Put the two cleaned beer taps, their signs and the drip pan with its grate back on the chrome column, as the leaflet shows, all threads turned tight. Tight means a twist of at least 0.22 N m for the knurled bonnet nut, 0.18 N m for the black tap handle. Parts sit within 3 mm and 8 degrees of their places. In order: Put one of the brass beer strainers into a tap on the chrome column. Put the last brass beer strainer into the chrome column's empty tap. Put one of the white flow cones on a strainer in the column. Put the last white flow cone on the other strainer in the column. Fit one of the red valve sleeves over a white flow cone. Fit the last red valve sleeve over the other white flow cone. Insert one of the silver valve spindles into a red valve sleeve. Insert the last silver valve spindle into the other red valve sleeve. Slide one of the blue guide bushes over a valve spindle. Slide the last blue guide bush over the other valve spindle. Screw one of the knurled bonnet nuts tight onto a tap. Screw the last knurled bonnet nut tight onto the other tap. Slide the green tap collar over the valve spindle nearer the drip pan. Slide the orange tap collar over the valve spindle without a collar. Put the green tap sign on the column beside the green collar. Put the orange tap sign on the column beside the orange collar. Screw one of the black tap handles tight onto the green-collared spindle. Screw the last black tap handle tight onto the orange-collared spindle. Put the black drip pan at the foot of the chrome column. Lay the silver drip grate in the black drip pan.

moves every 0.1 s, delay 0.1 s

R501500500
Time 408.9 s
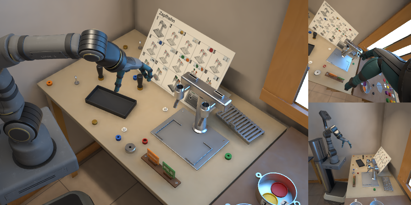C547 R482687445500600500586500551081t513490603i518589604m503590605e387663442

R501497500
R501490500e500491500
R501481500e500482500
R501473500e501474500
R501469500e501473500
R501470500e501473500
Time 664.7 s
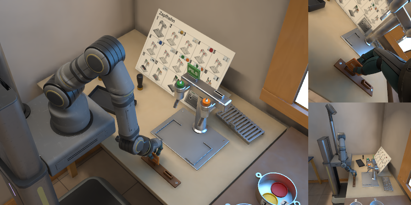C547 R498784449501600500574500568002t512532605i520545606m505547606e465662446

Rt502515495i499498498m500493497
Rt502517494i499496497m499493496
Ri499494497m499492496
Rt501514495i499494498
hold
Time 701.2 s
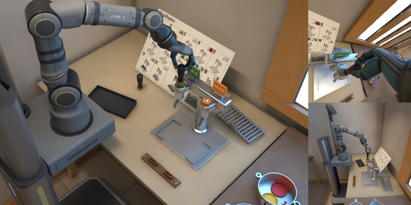C547 R522710489500600500598499479019t513523604i520553605m506555605e424646465

R502500500500529500500
R502500500500529500500
R501500500500529500500
R501500500500529501500
R501500500500530501500
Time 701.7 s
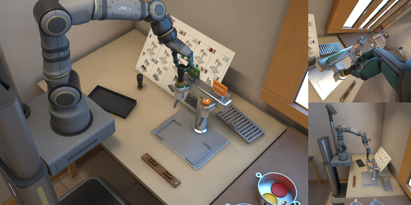C547 R522710489500600500580499441019t513523604i520553605m506555605e431646468

R502500500500530501500
R501500500500529500500
R501500500500529500500
R501500500500529500500
R501500500500529500500
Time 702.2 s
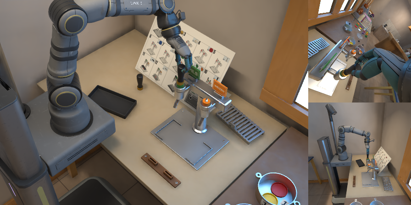C547 R522710489500600499548499412019t513523604i520553605m506555605e441648471

R501500499500529501500
R501500499501529501500
R501500499501530501500
R501500499500530500500
R501500500500529500500
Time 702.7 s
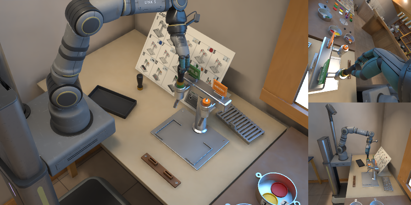C547 R522711489500600500507500400019t513522604i520553605m506555605e451652475

R501500500500525500500
hold
R501500500500507501500
hold
hold
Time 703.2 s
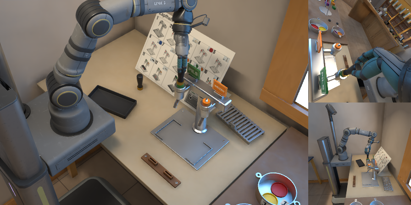C547 R522711489500600499485499401019t513523604i520553605m506555605e456655477

hold
Rt503516495i499493498m499492497
Rt500502500i500499500m500499500
Rt500499500i500501500m500501500
Rt500499500i500502500m500501500
R500500500t500499500i500502500m500502500
Rt500498500i500503500m500503500
Rt501493500i500508500m500508500
Rt501493500i500508500
Rt500495500
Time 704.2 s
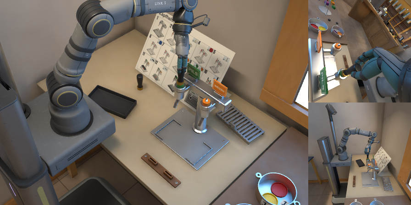C547 R522710489500600499485499401031t513517605i520560605m506561606e456655477

hold
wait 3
Rt500501500
R500500500501491500500
R501500500501472500500
R500500500500454500500
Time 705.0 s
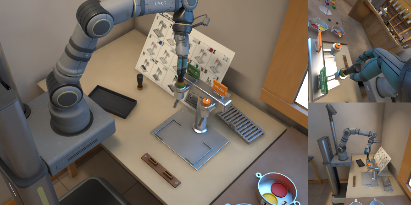C547 R522711489500600500490500401038t513514605i520564605m506565606e454653476

R500499500500443500500
R500499501500440500500
R500499501500439500500
R500500501500439500500
R500500501500439500500
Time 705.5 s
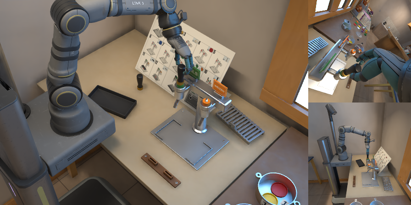C547 R522711489499600500567500426038t513514605i520564605m506565606e434647469

R500500501500440500500
R500499501500441499500
R500499501501442499500
R501499500501443499500
R502499500500443499500
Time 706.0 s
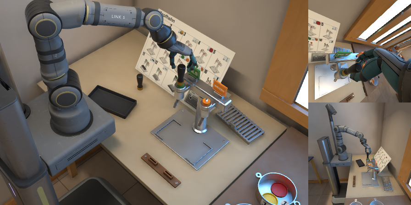C547 R521711489499600500600501504038t513514605i520564605m506565606e422646462

R501499500500443500500
R501500501500442500500
R500500501500440500500
R501499501501439499500
R501499500501438499500
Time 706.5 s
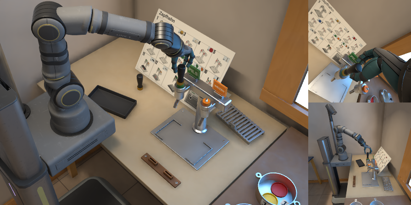C547 R521711489499600499563501578038t513514605i520564605m506565606e433647464

R501499500501439499500
R500500500500439500500
R500500500500442500500
R500501500500459501500
R500501500501478501500
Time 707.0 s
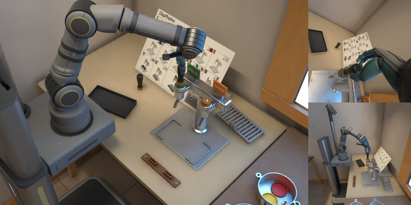C547 R521710489501600500479501598038t513514605i520564605m506565606e454653473

hold
R499500499500499500500
hold
hold
Rt500503500i500497500m500496499
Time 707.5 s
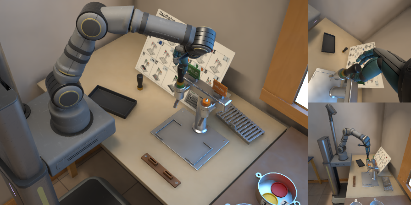C547 R521711489500600500468500595038t513514605i520564605m506565606e456654473

R501499501t500505500i500495500m500494499
Rt500505500
Rt500505500i500495500m500495500
Rt500504500i500495500m500496500
Rt500504500i500495500m500496500
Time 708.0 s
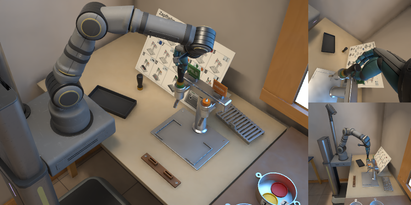C547 R521710489500600500468500595026t513520605i520557605m506558605e456654473

Rt500499500i500495500m500495500
Ri500495500
Rt500506499i499498500m500498500
Rt501519495i498494498m499495497
Rt503529490i498489496m499490495
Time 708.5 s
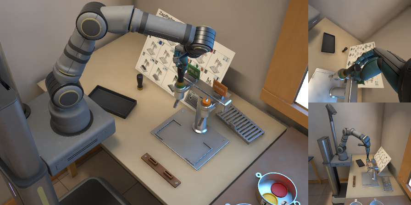C547 R521710489500600500468500595021t513521605i520554606m505555605e456654473

Rt503531488i498487495m499487494
R500500501500502500500i498485494m500486494
R500500501500509500500
R500500501500519500500
R501500501500526500500
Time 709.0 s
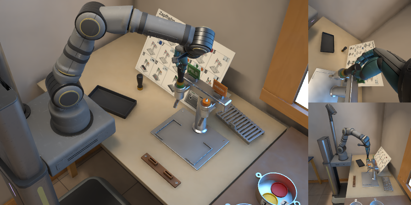C547 R521710489500600500477500597019t512522604i520553605m506555605e454653473

R501500501500529500500
R501500501500529500500
R501500501500529500500
R501500501500528500500
R501500501500528500500
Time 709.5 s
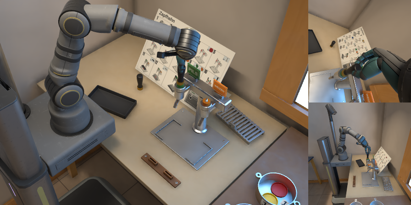C547 R521711489500600500519500598019t512522604i520553605m506555605e443648469

R501500501500528500500
R501500501500529500500
R501500501501529500500
R502500501501529500500t506530488i497487495
R502500501500529500500
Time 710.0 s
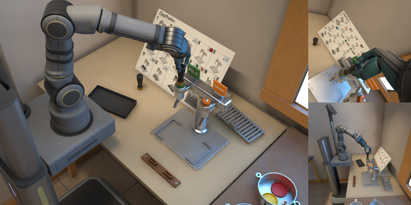C547 R521711489500600500559500581019t511522604i520553605m506555605e432647463

R502500501500529500500
R502500501500529500500
R501500500500529500500
R501500500500529500500
R501500500500529500500
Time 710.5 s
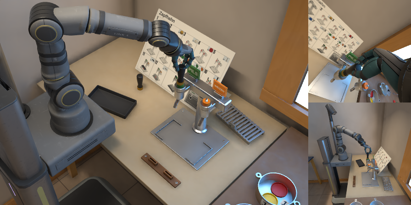C547 R521711489500600499587500549019t512522605i520553605m506555605e425646460

R502500500500529500500
R502500500500529500500
R502500500501529500500
R502500500501529499500
R502500500500529499500
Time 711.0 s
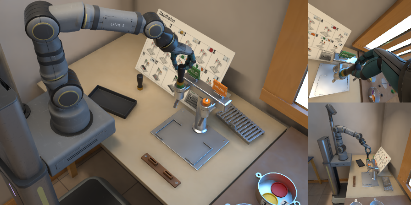C547 R522711489500600500600500509019t512522604i520553605m506555605e423646462

R501500500500530500500
R502500500500530500500
R502500499501530500500
R502499499500530500500
R501499498500529500500t511529488
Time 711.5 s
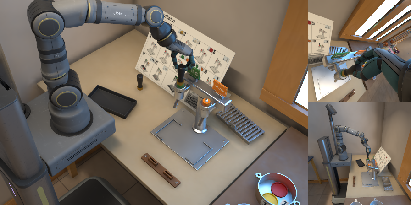C547 R522711490500600500594500467018t508523604i520552605m506555605e426646466

R501499498500523500500
R501500498500517500500i498488496m498484493
R501499498500512500500t513530488
R500500498500511500500
R501500499500498500500t515530487
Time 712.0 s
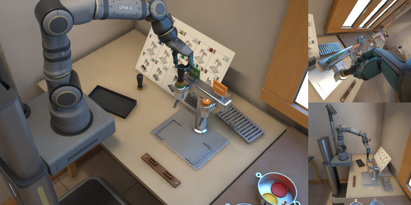C547 R522711490500600499583499444018t507523604i520551605m506555605e430646468

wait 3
Rt516530487
Rt510519494i498493497m499490496
Rt502503500i500499500m500498500
Rt500499500i500501500m500501500
Rt500499500i500502500m500502500
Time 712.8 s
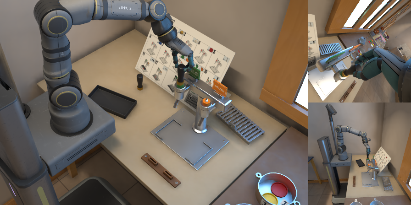C547 R522710489501600499585499448020t507521604i520552605m506556605e430646467

R500500500t501499500i500502500m500502500
Rt501499500i500503500m500503500
Rt503494500i500509500m500507500
Rt504491500i499513500m500510500
Rt504493500i499510500m500507500
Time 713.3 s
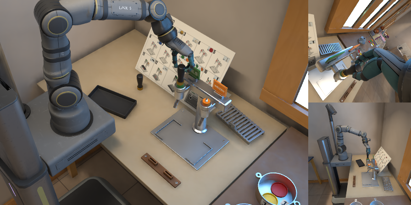C547 R522710489500600499585499448030t509517604i521558605m506561605e430646467

Rt503497500
Ri500501500
hold
R501496500i500501500
R501485500
R499476503501497500500
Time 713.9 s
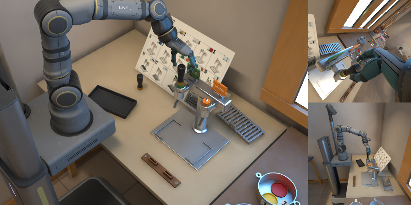C547 R522709489500600499585499448042t512512604i520567605m506566605e429646467

R495473512502491499500
R491478520503485499500
R488489527504481499500
R487500529504479499500
R486510531504478499500
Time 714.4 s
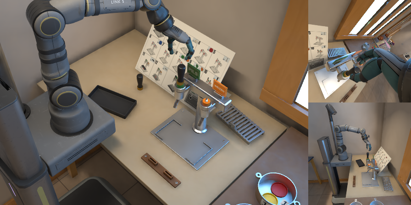C547 R518702498501600504594500466042t512512604i520567605m506566605e424646465

R486515530505478500500
R486520530505478501500
R487524530505478501500
R486530530504477501500
R485535529504477501500
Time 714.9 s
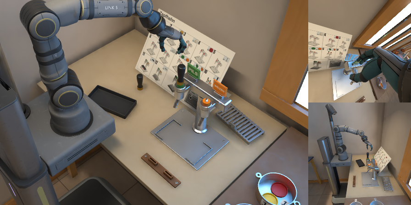C547 R512710511499599510600501499042t512512604i520567605m506566605e421646464

R484540529504477502500
R483544528503478503500
R481548529502478503500
R479550528500478503500
R478551529499477501500
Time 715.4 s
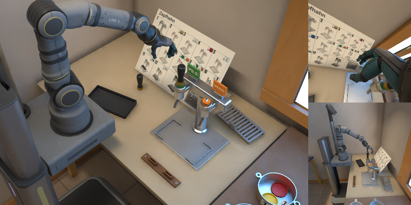C547 R504729524492599512595504532042t512512604i520567605m506566605e428646466

R476550530498477500500
R475550531497478498500
R474549532497478497500
R473549533497478496500
R473548534497478495500
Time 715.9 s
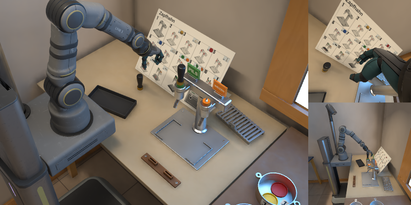C547 R493751537491600504579504562042t512512604i520567605m506566605e439649476

R473549534497479494500
R476547531498482493500
R482543523499486494500
R489533513500491496500
R495519506
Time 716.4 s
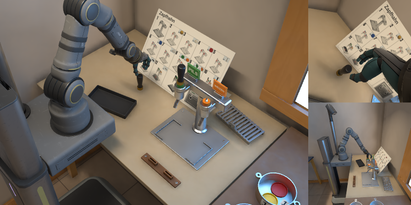C547 R485770549500600500561501579042t512512604i520567605m506566605e446656494

R498508502500499500500
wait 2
R501499499
hold
R501500499
R501509500
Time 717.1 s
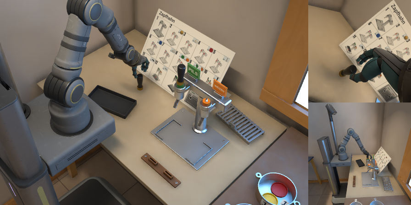C547 R484772549500600500560501580042t512512604i520567605m506566605e446658496

R500520500
R500528500
R500529500
R501521500
hold
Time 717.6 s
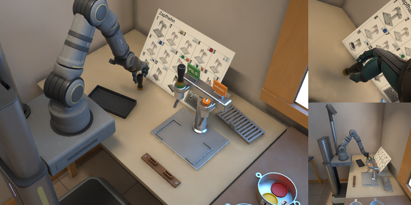C547 R484782549499600499560501580042t512512604i520567605m506566605e450664502

hold
Rt501502500i500498500m500498500
Rt501505500i500495500m500495500
Rm500495500
Rt500505500i500495500m500495500
Rt500504500i500495500m500495500
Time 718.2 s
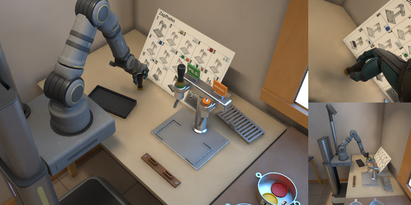C547 R484783549500600500560501580034t513516605i520563605m506562605e450664503

Rt500504500i500495500m500495500
Rt500504500i500495500m500495500
Rt500504500i500495500m500495500
Rt500504500i500495500m500495500
Rt499500500i500495500m500494500
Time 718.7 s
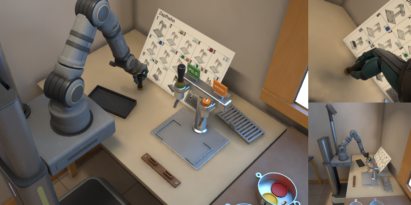C547 R484783549500600500560501580022t513521605i520556605m506555606e450664503

Rt500501500i500499500m500499500
Rt500506498i500499499m500498498
Rt501512497i500498499m499497498
Rt501514497i499496499m499495498
Rt501511498i499495499
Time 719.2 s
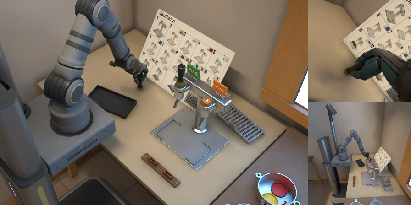C547 R484783549500600499560501580020t513522604i520554605m505554605e450664503

Rm500494498
Ri499494498
Rt500510497
hold
hold
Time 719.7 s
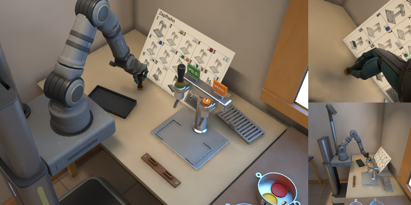C547 R484783549500600500560501580019t513522605i520554605m505554605e450664503

R501484500
R501467499
R502447498
R504437496
R507432495499500500500
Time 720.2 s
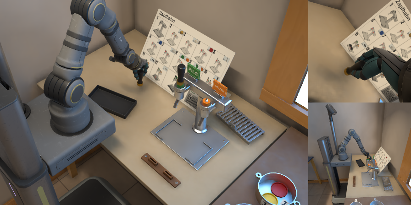C547 R484772549500600500560500580019t513522604i520554605m505554605e445656493

R510431493
R513434491499500499500
R517437489498500499500
R522440485498500499500
R526441482497499499500
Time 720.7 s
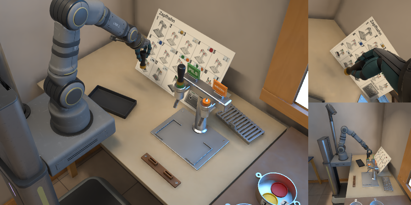C547 R489743545501600498561501580019t513522604i520554605m505554605e436648474

R532444477
R537447473498498499500
R541451469498497499500
R542453466497496499500
R543456464498494500500
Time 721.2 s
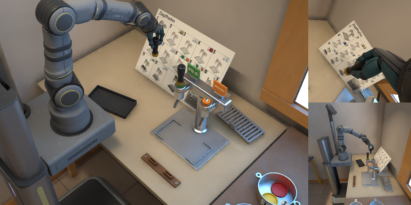C547 R504720534502600495558503581019t513522604i520554605m505554605e431647468

R543459461498493501500
R543463458499491501500
R543466455499490501500
R542472451500489500500
R541479447500489500500
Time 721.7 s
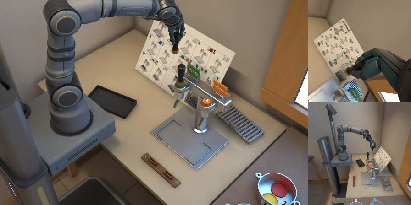C547 R521703516502600493548505588019t513522604i520554605m505554605e439648469

R538489442501489500500
R535496439501489500500
R530504436502488501500
R526510435503487501500
R522516435503487502500
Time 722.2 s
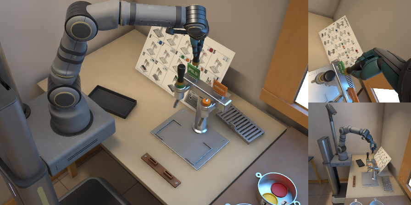C547 R536700491502600496532503595019t513522604i520554605m505554605e453652466

R518520437503488502500
R513524449502490502500
R509525464501493502500
R505519482500496501500
R502510493
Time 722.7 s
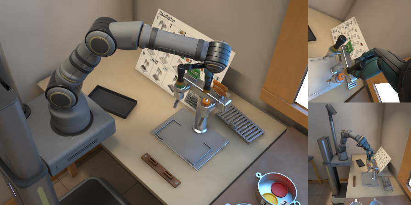C547 R542709468500600500517500599019t513522604i520554605m505554605e465659459

hold
hold
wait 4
R500500502
hold
hold
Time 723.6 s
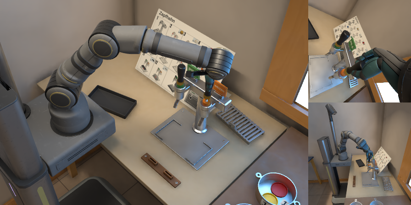C547 R543711467500600499517501599019t513522604i520554605m505554605e465659459

hold
R500499500
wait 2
R501501500
R501502501
R501504501
R500504501
